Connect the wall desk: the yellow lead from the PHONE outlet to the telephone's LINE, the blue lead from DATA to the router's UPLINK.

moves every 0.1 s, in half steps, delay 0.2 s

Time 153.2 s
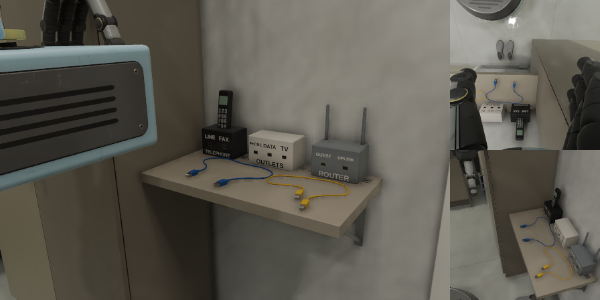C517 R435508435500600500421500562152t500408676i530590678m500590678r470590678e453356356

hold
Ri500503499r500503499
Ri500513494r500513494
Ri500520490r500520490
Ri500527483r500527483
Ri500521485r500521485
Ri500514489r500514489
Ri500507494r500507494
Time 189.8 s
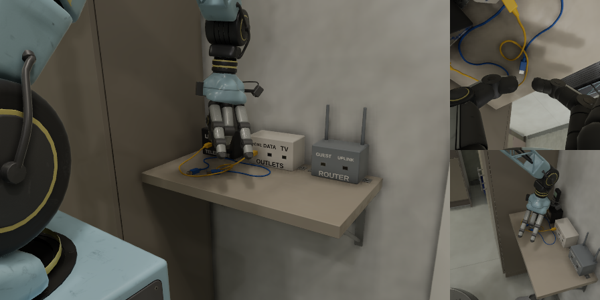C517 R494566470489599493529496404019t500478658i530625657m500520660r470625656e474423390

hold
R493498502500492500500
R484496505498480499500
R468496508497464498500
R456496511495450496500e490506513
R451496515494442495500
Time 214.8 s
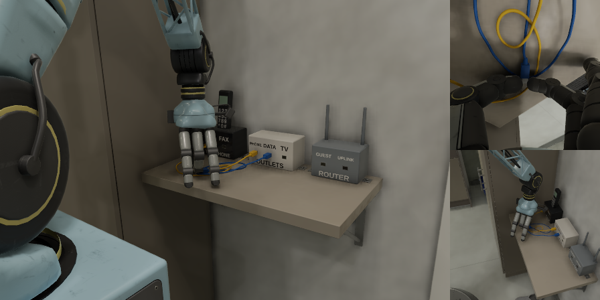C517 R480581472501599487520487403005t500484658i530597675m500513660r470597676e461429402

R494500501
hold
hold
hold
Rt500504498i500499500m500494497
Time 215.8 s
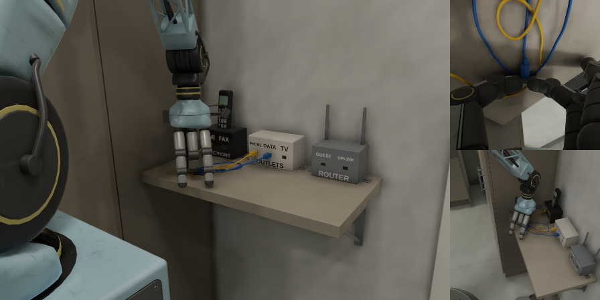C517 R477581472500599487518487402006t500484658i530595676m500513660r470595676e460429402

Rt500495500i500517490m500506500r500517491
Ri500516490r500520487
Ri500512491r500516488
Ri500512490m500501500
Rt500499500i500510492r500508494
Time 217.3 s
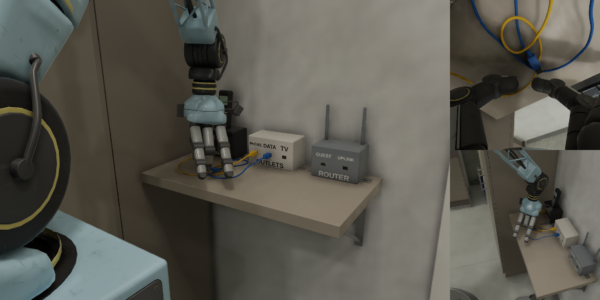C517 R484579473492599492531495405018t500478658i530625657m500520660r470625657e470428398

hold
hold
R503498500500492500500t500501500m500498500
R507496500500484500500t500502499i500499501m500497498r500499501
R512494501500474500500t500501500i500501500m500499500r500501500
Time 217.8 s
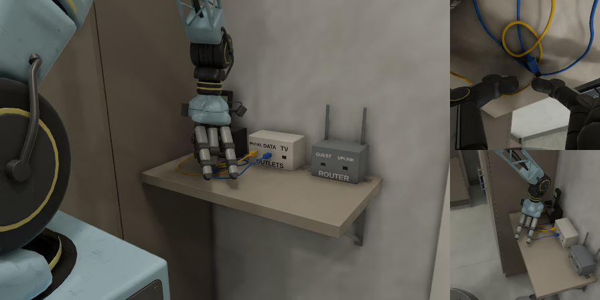C517 R485579473489599492534496406018t500478658i530625657m500520660r470625657e472428398

R513494503500466500500
R514492501500462500500
R516492502500462500500e518504496
R516496502501464498500e518504496
R519500502501464498500
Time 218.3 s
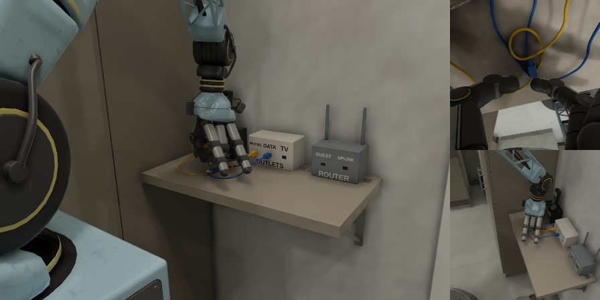C517 R488577473492599490557497418016t500479658i530625657m500518660r470624657e475429398

R517502501500462500500
R517504501500464500500
R514504501500470500500
R512504501498478499500
hold
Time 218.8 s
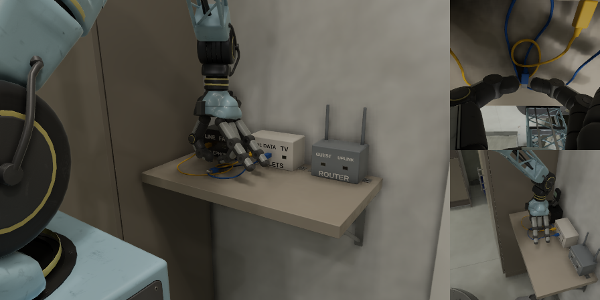C517 R492577474495599488581497442016t500479658i530624657m500518660r470624658e479430397

R500500500500498500500
hold
hold
R500506500
R500510500
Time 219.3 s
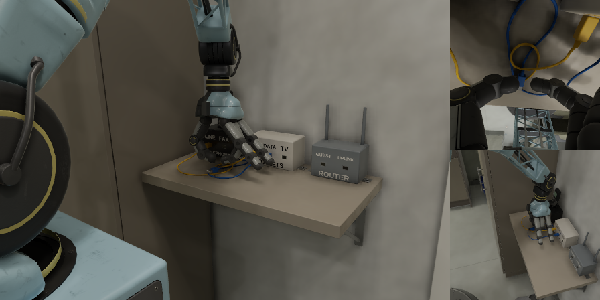C517 R494577474497599487586496450016t500479658i530624657m500518660r470624658e480431398

R498516499
R498518499
R500518500
R500518500
R500514500
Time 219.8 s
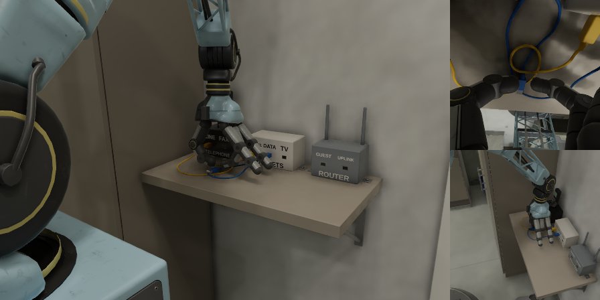C517 R494580474497599487586496450016t500479658i530624657m500518660r470624658e480432399

R500508500
R501506498
R501506498500498500500
Rt500500501
R501504498500500500500
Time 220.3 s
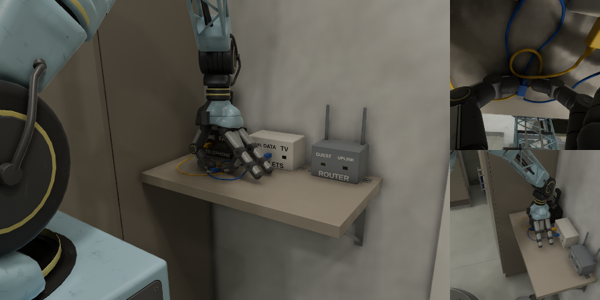C517 R493583474497599487586496450015t500480657i530624657m500518660r470624658e481434400

Rm500498500r500501499
Rt500504501m500495500
hold
Rt500499501m500495500
Rt500498500m500495500
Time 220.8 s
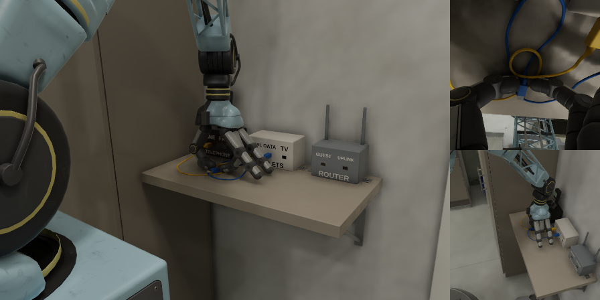C517 R493583474497599488587497450012t500481658i530624657m500516660r470624658e481433400

Rt500502499i500500499m500495498r500501499
Rt500509496i500497503m500486492r500498502
Rt500516492i500494505m500478485r500494505
Rt500517491i500492507m500476483r500491507
R500498500t500513494i500492506m500482489r500491507
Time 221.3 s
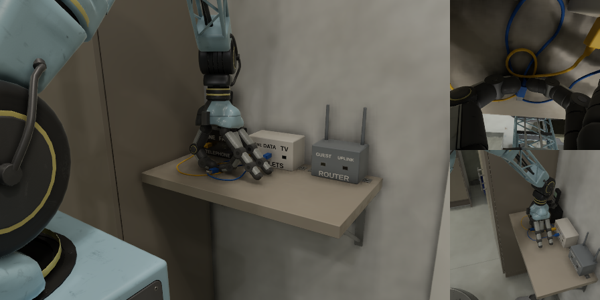C517 R494583474497599488587496450002t500483656i530622660m500508658r470622660e481433400

R500490500t500513493i500492506m500481488r500494504
R497482500t500514492i500492506m500479486r500497502
R498476499t500515492i500492505m500478485
R500478500i500492505m500477485
R502484501t500515491i500492505
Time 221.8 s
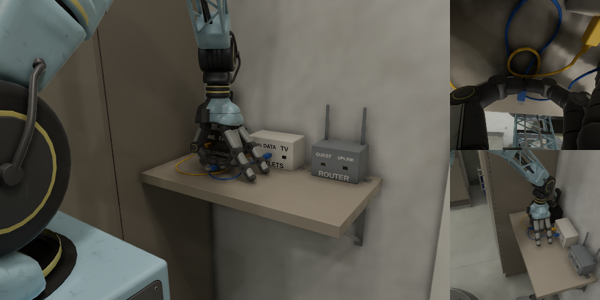C517 R493581474497599488587496450000t500487656i530613667m500507658r470606672e480433399

Rt500516490i500492505m500476483r500502498
hold
hold
hold
hold
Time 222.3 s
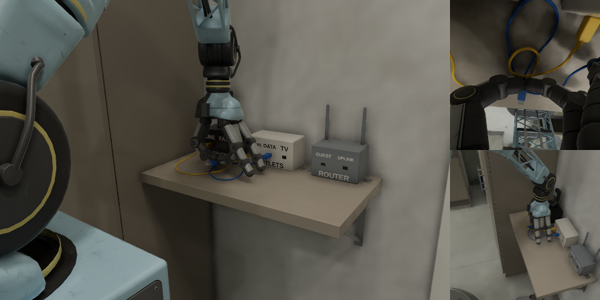C517 R494578474497599488587496450000t500488657i530602673m500508659r470603674e480431398

hold
R498498499
R498494499
R498488496500498500500
R499478484500490500500
R500468467500478500500
R505462448503458500500e506460444
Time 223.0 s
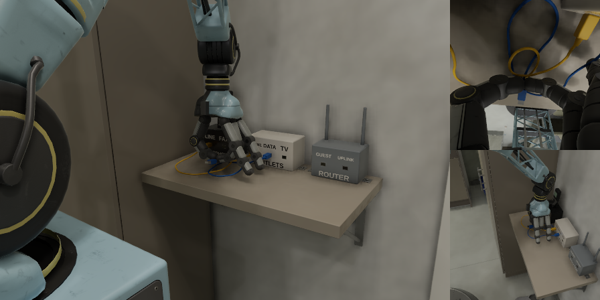C517 R493576473497599488587496451000t500488657i530601674m500508659r470602674e479430397

R508462433504440501500
R519468426503426502500
R526474427503418502500
R534482433503418502500
R540486438502418504500
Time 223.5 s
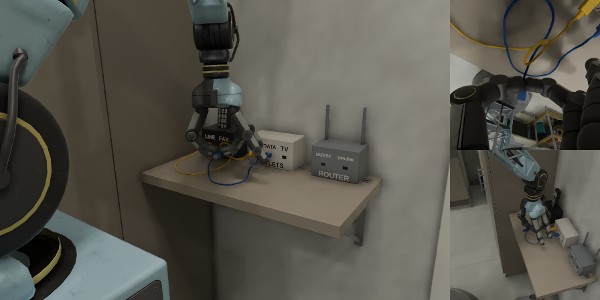C517 R496568458502600490600498499000t500488657i530601674m500508659r470602674e480420382

R544494446501420506500e534486443
R547496448501422506500e539490446
R551498453502424504500e538494451
R553500460500424503500e540500455
R557504466499422504500e545506461
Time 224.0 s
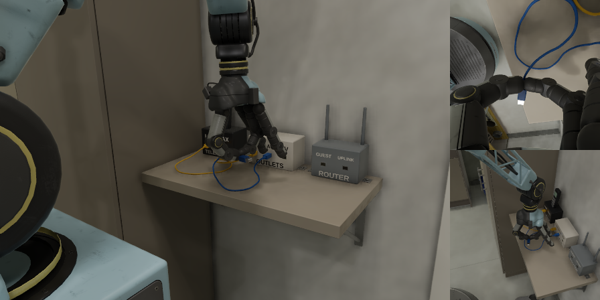C517 R507565442503600495574501567000t500488657i530600674m500508659r470602674e487415366

R562504469498422506500e551510463
R564506473498426503500e548512471
R559510480498432503500e530510488
R555510484498434503500e516508499
R556510490498436503500e515508507
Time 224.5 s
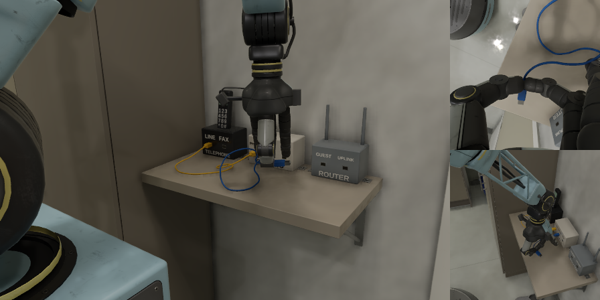C517 R522566434502600497513503599000t500488657i530600674m500508659r470602674e499416356

R562512492497436500500e522514507
R561514496497434500500e524516511
R564516502497432500500e523520516
R565518507496432499500e529526518
R566520513496434499500e533530523
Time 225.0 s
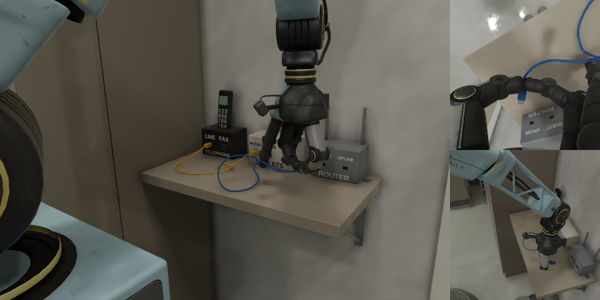C517 R538569432501600495454505589000t500488657i530600674m500508659r470602674e505420357

R569522518496436499500e536532525
R559522522497446500500e535532520
R541518519498462499500
R523508513500480497500
R508502506
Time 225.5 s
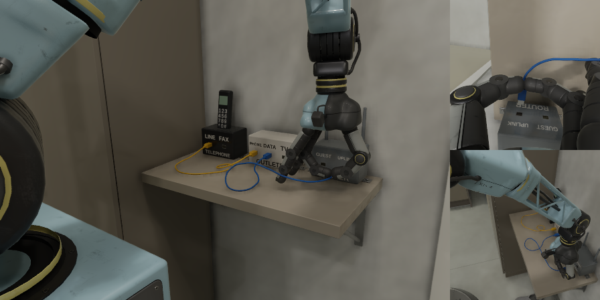C517 R555575436503600493414506551000t500488657i530600674m500508659r470602674e514428362

hold
hold
R500498500500498500500
hold
hold
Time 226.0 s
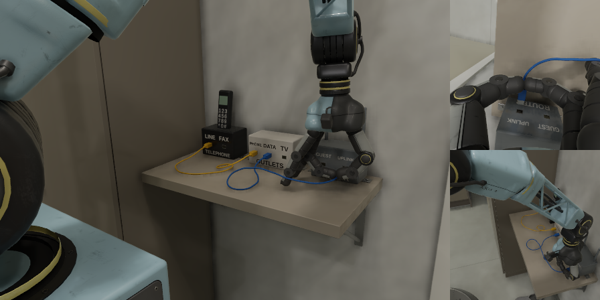C517 R557576437505600493412507546000t500488657i530600674m500508659r470602674e516430363

hold
hold
hold
hold
hold
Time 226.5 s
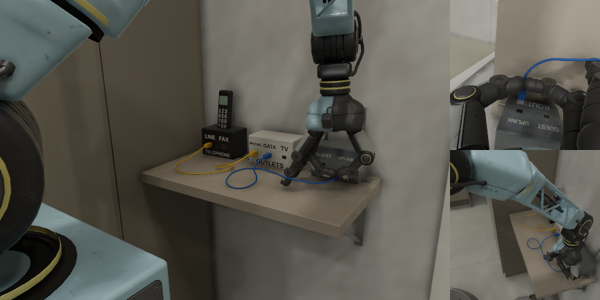C517 R557576437505600493411507546000t500488657i530600674m500508659r470602674e517430363

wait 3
R500502503500502500500
R502502507499504502500
R503502512496506502500
R506502515497506500500
R508500516497504500500
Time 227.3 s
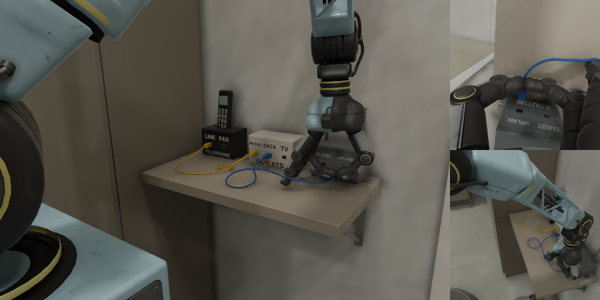C517 R557576437504600493412507547000t500488657i530600674m500508659r470602674e517431363

R509500515
R510500513
R507500510
R507498508
R505500506501500498500
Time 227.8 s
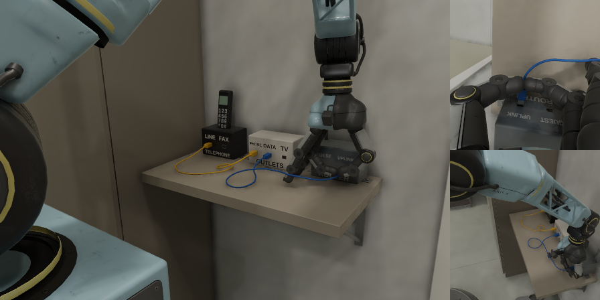C517 R559576441503599490413507549000t500488657i530600674m500508659r470602674e519434367

R502500504
hold
hold
hold
R502500504500496500500
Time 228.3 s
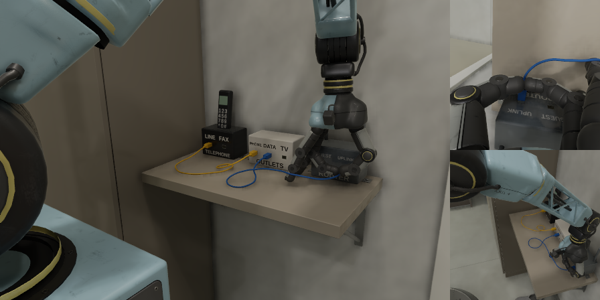C517 R560576442504600491414508550000t500488657i530600674m500508659r470602674e519434367

R504500505500494500500
R504500508500490500500
R506500512500490500500
R507500513500492500500
R506502512
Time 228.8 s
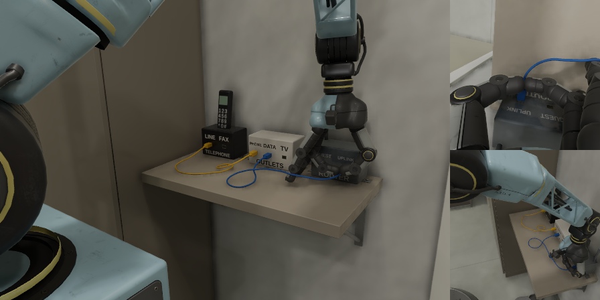C517 R560576443504600491411508545000t500488657i530600674m500508659r470602674e519435367

R509502515
R509502517
hold
hold
hold
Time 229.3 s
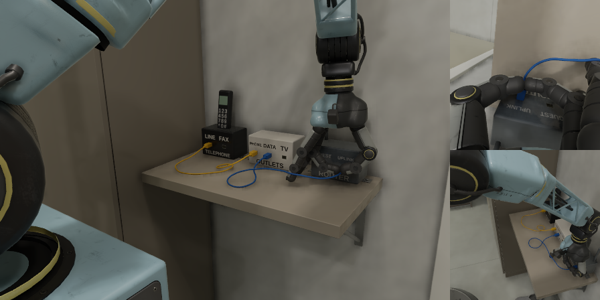C517 R561576444504599491410508543000t500488657i530600674m500508659r470602674e520435368

R507502510
R504502505
R499502502
R497502498
R495502496
hold
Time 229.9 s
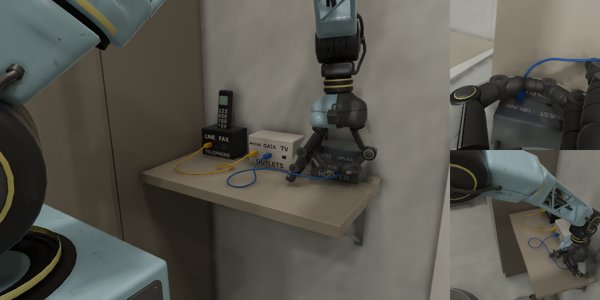C517 R561576444505600491410508543000t500488657i530600674m500508659r470602674e519435368

hold
hold
R500502503
R504502505t500516490r500506497
Rt500510493i500506496m500483488r500509494
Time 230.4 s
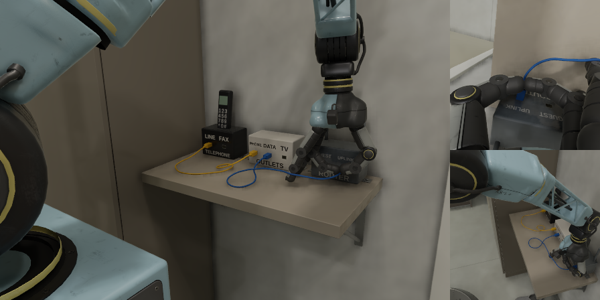C517 R560576444504600491410508543000t500488657i530600674m500508659r470602674e519434367

R500502503t500499499i500517489m500499497r500514490
R499502502t500491501i500518488m500511500r500518486
R498500499t500490502i500515489m500513501r500515488
R497498498t500489502i500511491m500512502
R496492495m500505501
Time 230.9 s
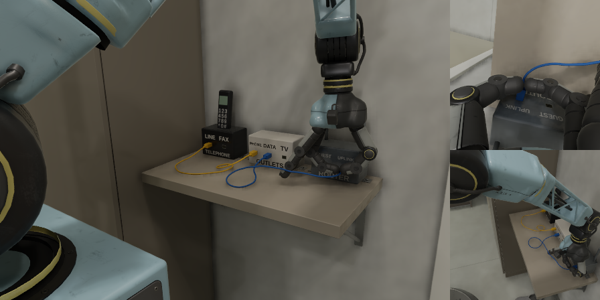C517 R560576444504600491410508543005t500484657i530616664m500512658r470619662e519435368

R491480488t500498499
R487466480
R477448467t500498500m500503500
R467436454t500494500m500507500e449446458
R462432448t500491500m500510500e434440462
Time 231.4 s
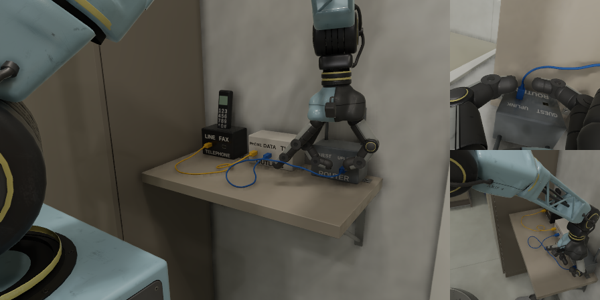C517 R558571441504600491410508543020t500477657i530624657m500520660r470625657e517431365

R465440450t500490500m500510500e435446463
R472456464e455462470
R482472474t500495501e467476484
R491488488e481490498
Rt500499500
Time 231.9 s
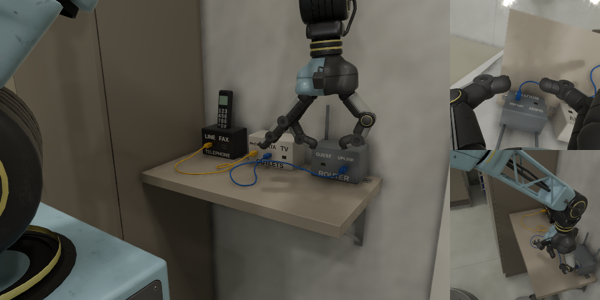C517 R550556429505600492410508543042t500467657i530625657m500532660r470625657e502418355

hold
hold
hold
hold
hold
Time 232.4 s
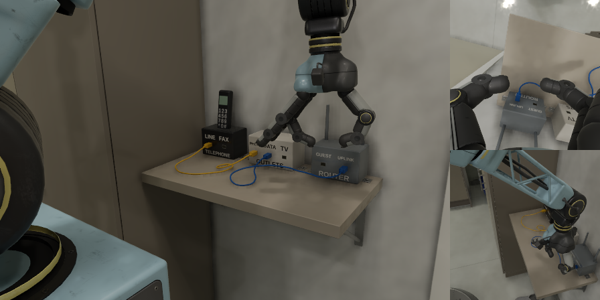C517 R549555428504600491410508543045t500465657i530625657m500533660r470625657e500416354

hold
hold
hold
hold
hold
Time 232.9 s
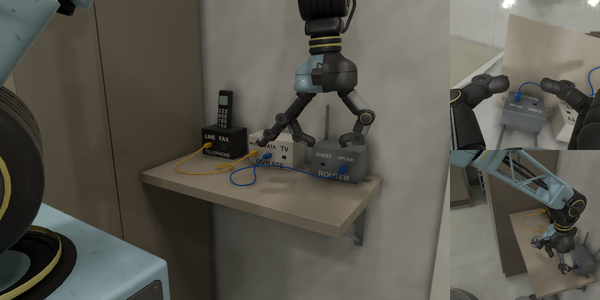C517 R549555428504599491410508543045t500465657i530625657m500533660r470625657e500416354

done
